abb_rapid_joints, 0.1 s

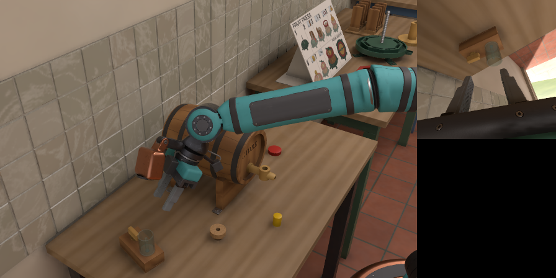R joints -33 6 100 23 48 -45, 655 461 171, 22 49 -84, -91 41 0, 46. Camera 56 1030 898, 52 -65 -56, -78 -62 -1
MoveAbsJ [-32.8,5.7,100.1,23.4,47.9,-45.1], vmax, fine, tool0;
g_MoveTo 45.5;

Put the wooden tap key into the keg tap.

MoveAbsJ [-32.2,13.6,93.4,28.4,51.5,-57.6], vmax, fine, tool0;
